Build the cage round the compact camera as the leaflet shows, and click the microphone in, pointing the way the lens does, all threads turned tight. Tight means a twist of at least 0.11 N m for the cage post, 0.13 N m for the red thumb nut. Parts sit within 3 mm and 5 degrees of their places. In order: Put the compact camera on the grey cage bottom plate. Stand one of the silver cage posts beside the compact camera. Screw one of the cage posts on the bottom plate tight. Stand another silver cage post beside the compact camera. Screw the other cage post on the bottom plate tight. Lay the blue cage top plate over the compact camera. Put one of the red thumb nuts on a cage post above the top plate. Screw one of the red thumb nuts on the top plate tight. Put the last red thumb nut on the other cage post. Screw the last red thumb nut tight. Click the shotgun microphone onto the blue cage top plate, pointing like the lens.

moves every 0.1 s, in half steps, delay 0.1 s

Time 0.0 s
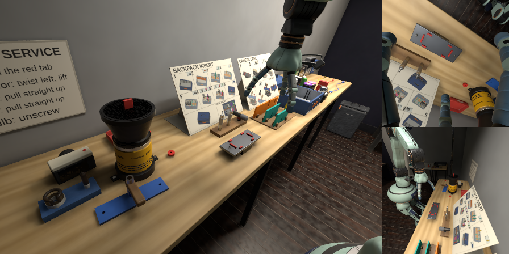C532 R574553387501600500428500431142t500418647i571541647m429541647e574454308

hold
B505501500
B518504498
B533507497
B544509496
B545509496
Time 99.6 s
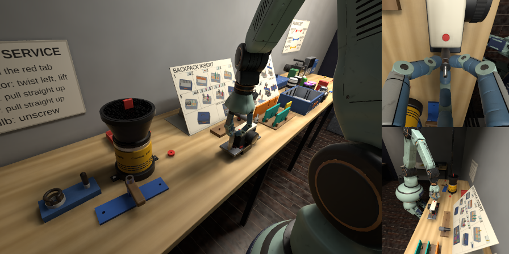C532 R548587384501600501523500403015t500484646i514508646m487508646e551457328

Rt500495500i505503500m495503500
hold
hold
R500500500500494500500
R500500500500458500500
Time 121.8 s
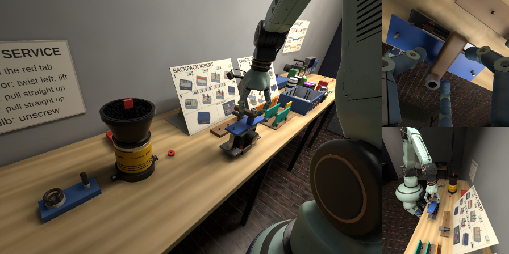C532 R562570401499600500574500567053t500466647i530518647m470518647e557458330

R481438480t500504499i495497499m505497499
R460456455500494500500t500513496i484491494m516491494
R442482432500488500500t500503499i496498499m504497499
R430500420500482500500t500509497i489493495m512493495
R429512419498478501500t500495502i506503503m494503503
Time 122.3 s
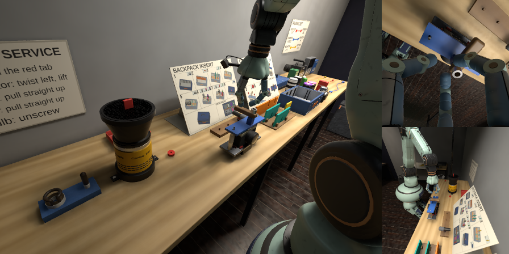C532 R550561387500600501568499574028t500477644i519511644m482510644e554452314

R428520422498472501500i505503503
R428524422498466501500
R427526420498462501500
R425526421498460501500
R425526424498460501500
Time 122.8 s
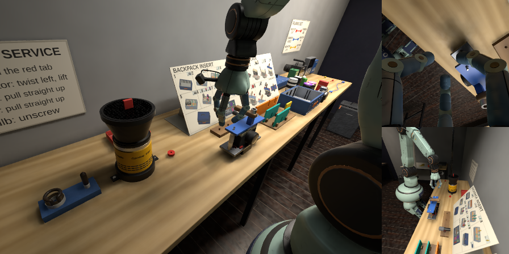C532 R530567366500600501541499591038t500473646i523514647m476513647e554449303

R425526424498462501500
R424526423498462501500
R424526425498460501500
R422526427497460503500
R419526426497460503500
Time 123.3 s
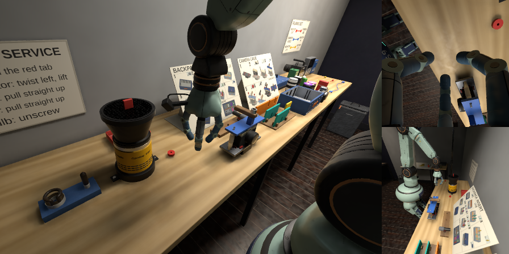C532 R510574347500600500506500600039t500473646i523514647m476513647e552450302

R418526428498460501500
R419526429498460501500
R417528431497460503500
R416528432497462503500
R414526433498462501500
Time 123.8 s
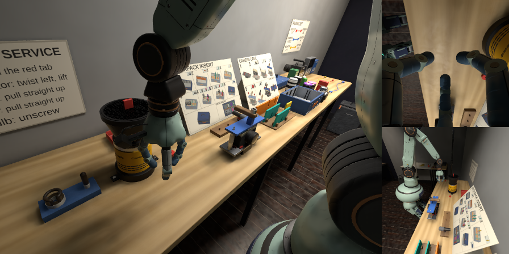C532 R488581328500600500470500595039t500473646i523514647m476513647e540453306

R414526436498460501500
R413528434498460501500
R413528437498460501500
R411526438498460504500
R411526438498462504500
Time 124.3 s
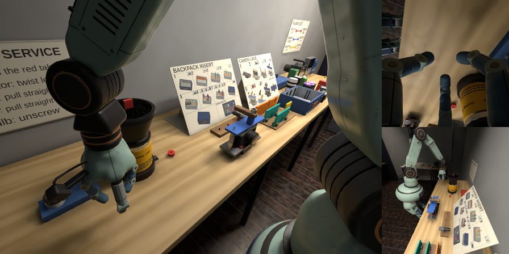C532 R465588311500600500437500578039t500473646i523514647m476513647e521460304

R411528438498462501500
R412530440498462501500
R414532442498464501500
R417536446498470501500
R429538454500476503500
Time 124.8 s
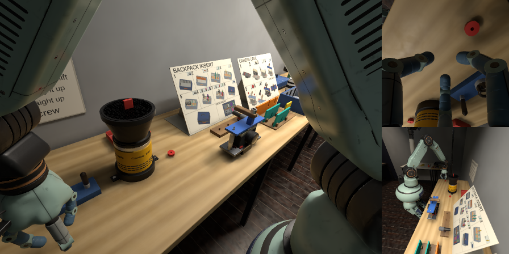C532 R441596295501600499416501554039t500473646i523514647m476513647e502472298

R443538462500480503500
R463534476498488501500
R479532486498494501500
R491520495
hold
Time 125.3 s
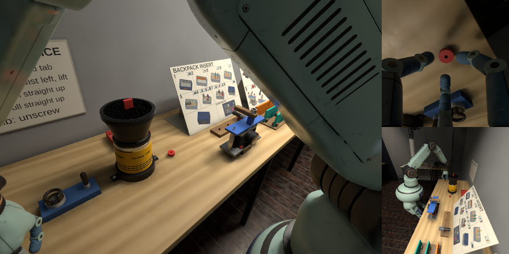C532 R432605289501600499410501544039t500473646i523514647m476513647e494481295

R500500500
hold
hold
R500508500
R500516500
R500524500
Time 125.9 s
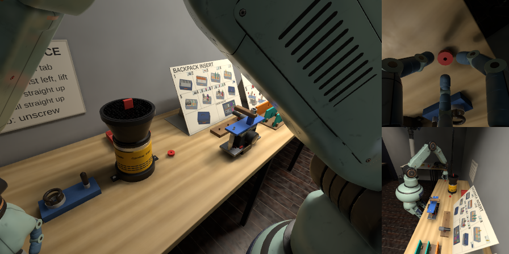C532 R432606289500600499410501544039t500473646i523514647m476513647e493482295

R500526500
R500524500
R498518501
R500510500
hold
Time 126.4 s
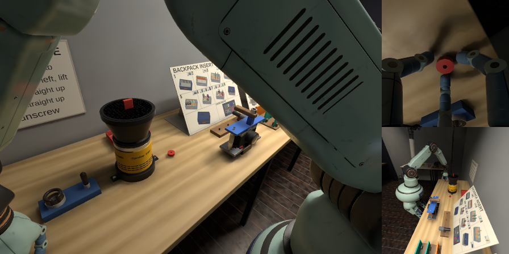C532 R432612289500600499410501544039t500473646i523514647m476513647e490485295

R500500500
hold
Rt500504500i496497500m504498500
hold
Rt500504500i495497500m504498500
Rt500504500i495497500m505498500
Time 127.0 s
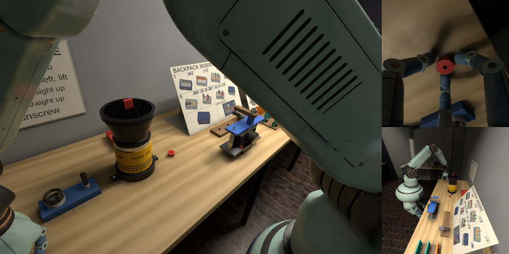C532 R432612289500600499410501544031t500476646i520511647m479512647e490485295

Rt500504500i495498500m504498500
Rt500504501i495497500m504497500
Rt500501500i498499499m502499499
Rt500510495i485492492m514492492
Rt500521488i473485481m527485482
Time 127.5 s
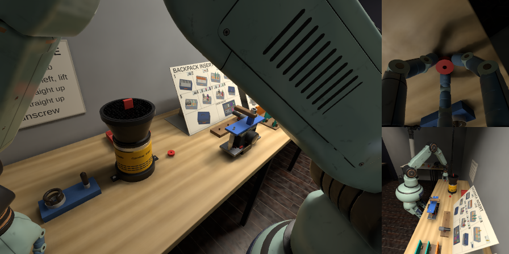C532 R432612289500600499410501544024t500479647i516509647m483510646e490485295

Rt500527483i467481473m533481474
Rt500526485i468481475m532481476
Rm531480476
Ri468482475
hold
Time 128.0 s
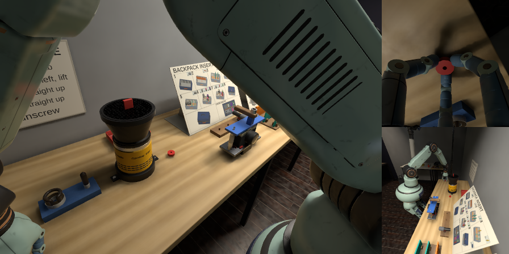C532 R432612289500600499410501544021t500481645i516508646m484510645e490485295

hold
R505480503500496500500
R512462508500492500500
R531456522500488500500
R550458536500484500500
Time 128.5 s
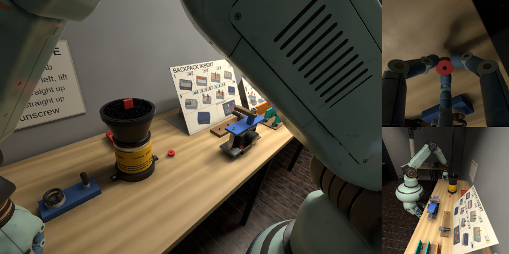C532 R435605291500600499408500539021t500481645i515508646m484510645e495479296

R569462552500476500500
R579466562502470499500
R586472564502464499500
R586476564502460499500
R586478564502460499500
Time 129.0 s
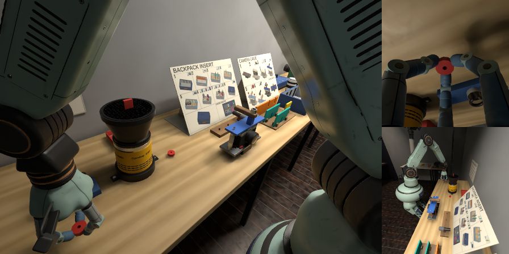C532 R456597307500600499401500511021t500481645i515508646m484510645e511466304

R584478565502460499500
R586478567502460499500
R587480568500460497500i467484475m530480476
R585480570500460497500
R583480569502460499500
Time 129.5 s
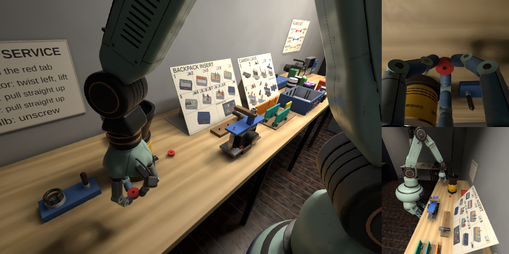C532 R480591325500600499404500473021t500481645i515509646m484510645e528458309

R581478568502460499500
R583478569502460499500
R582480572502460499500
R582480572502460499500
R582478572503460497500
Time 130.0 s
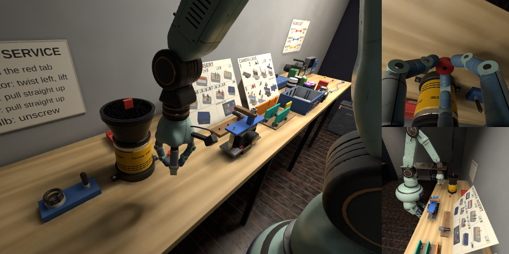C532 R502585343500600499420499440021t500481645i515509646m484509645e542453310

R581478574503460497500
R579480575502460499500
R579480575502460499500
R580480576503460497500
R580478576503462497500
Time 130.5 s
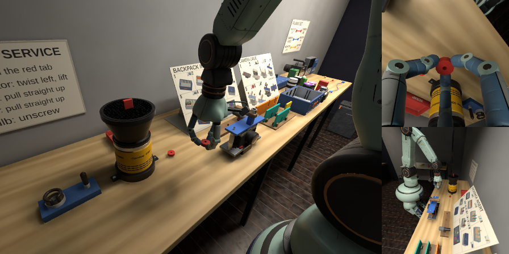C532 R525580363500600500448499415021t500481645i515509646m484509645e549452311

R578480576502464499500i468482475
R576480575502466499500
R567482566502472496500
R556486555502478496500
R544490544502484499500
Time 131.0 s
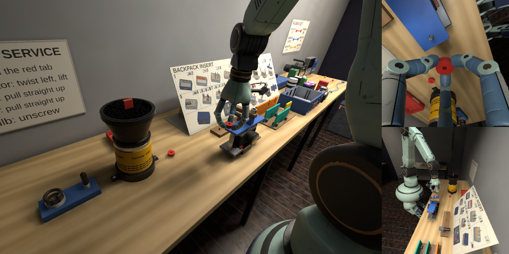C532 R543574380500600500474500403021t500481645i515509646m484509645e552453317

R531494532502490499500
R517498517
hold
hold
hold
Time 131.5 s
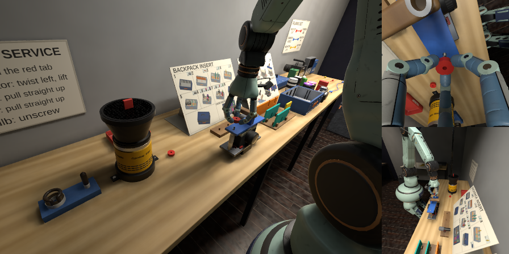C532 R548574384501600500479501402021t500481645i515509646m484509645e553454319

R498508501
R498518501
R500524500
R500526500
R500522500
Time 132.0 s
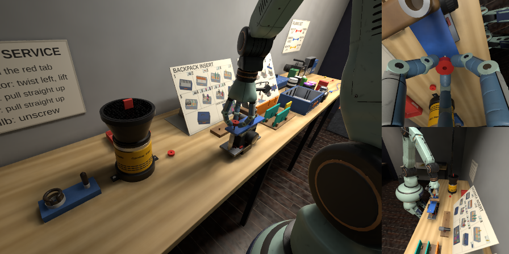C532 R548578385501600500479501402021t500481645i515509646m484509645e552455322

R500518500
R500510500
hold
hold
hold
R498502501500508500500
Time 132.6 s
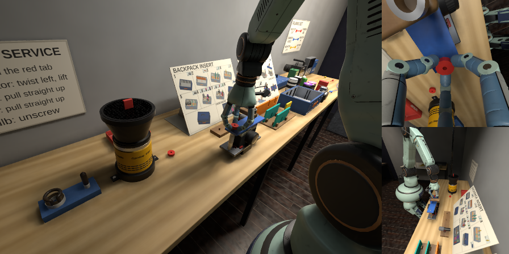C532 R548580384501600501479501402021t500481645i515509646m484510645e552455324

R498502501500546500500
R498502501498588501500
R498502501498608501500
R498502501500612500500
R498502501500612500500
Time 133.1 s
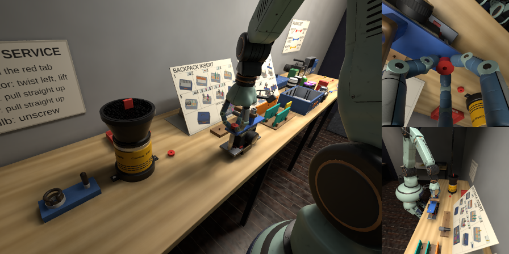C532 R548580384501600500418501443020t500481645i515508646m484510645e552456324

R500502503498612501500
R500502503498612501500
R500502503500614500500
R500502500500614500500
R500502500500612500500
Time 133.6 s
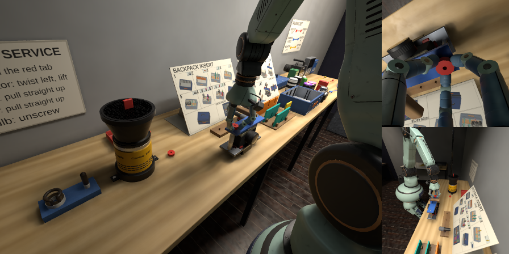C532 R547581384500600499409501542020t500481645i515508646m484510645e552456324

R501502502498612501500
R501502502498612501500
R500502500500610500500t500525485i468483476m530480477
R500502500500610500500
R500502500500612500500
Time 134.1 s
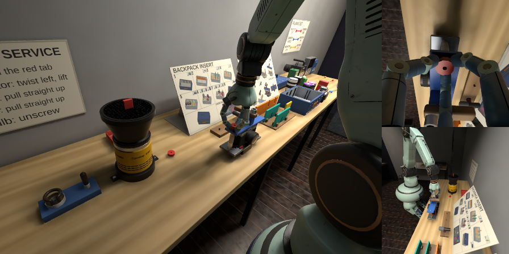C532 R547581385500600500489500599020t500481645i515508646m484510645e552456324

R500502500500614500500
R500502500500612500500
R500502500498612501500
R500502500498612501500
R500502500500614500500
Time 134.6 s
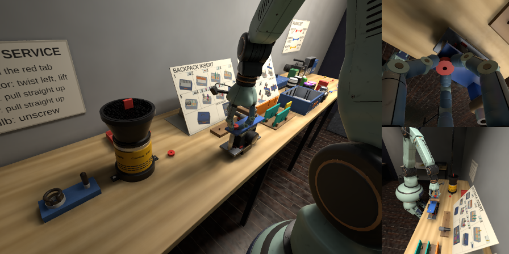C532 R548581385499600500581501559020t500481645i515508646m484510645e552456324

R499502498500612500500
R499502498500612500500
R499502498500610500500
R499502498498612501500
R500500500498614501500
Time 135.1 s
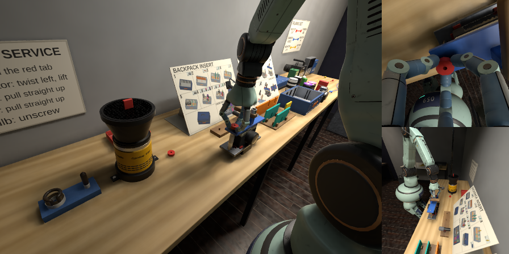C532 R548581385500600501592500461020t500482645i515509646m484510645e552455324

R498500501500612500500
R497502500500610500500
R497502500500604500500
R498500501500566500500m529479477
hold
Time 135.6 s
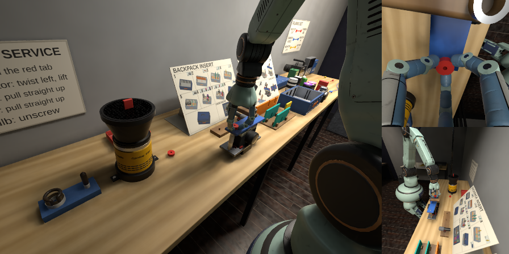C532 R548581384501600501526501404020t500482645i515508646m484510645e552455324

hold
hold
R498502501498500501500t500513494i482491490m516488491
Rt500499500i499500500m501500500
Rt500498500i502501500m498501500
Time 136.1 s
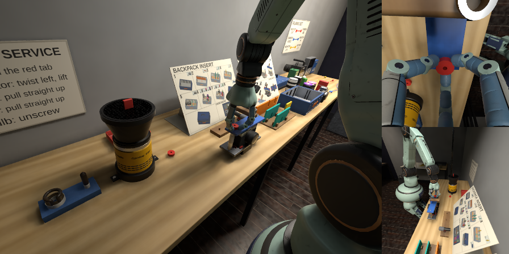C532 R548581384501600500524500403022t500481645i516509646m484510646e552456324

Rt500496500i503502500m497502500
Rt500494500i506503500m495502500
Rt500493501i506504500m494502500
Rt500497501m496501500
Rt500499501i502501500
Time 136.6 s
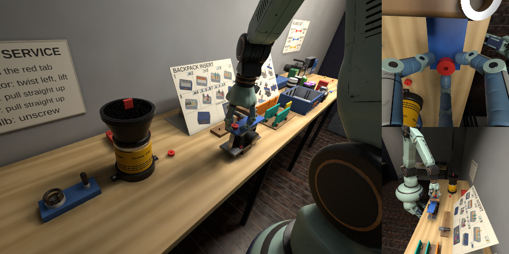C532 R547581385500600500525500403037t500473646i523513646m477513646e552456324

R500498500500474500500m499500501
R500498500502430499500
R500500500502400499500
R500500500500392500500
R500500500500390500500
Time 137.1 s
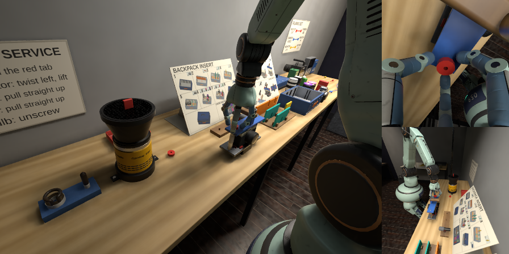C532 R547581385501600501579500438038t500473646i524513646m476513647e552456324

R500500500501390502500
R500500500501388502500
R500500500500386500500
R500500500500386500500
R500500500500388500500
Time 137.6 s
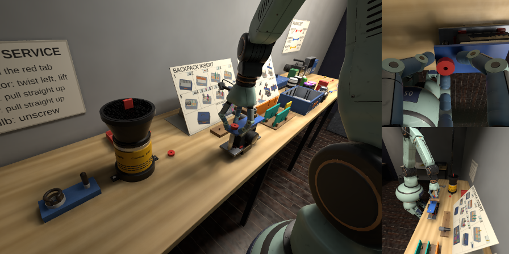C532 R547581385499600500593501536038t500473646i524513646m476513647e552456324

R500500500502388499500
R500500500502388499500
R500500500500386500500
R500500500500388500500
R500500500500388500500
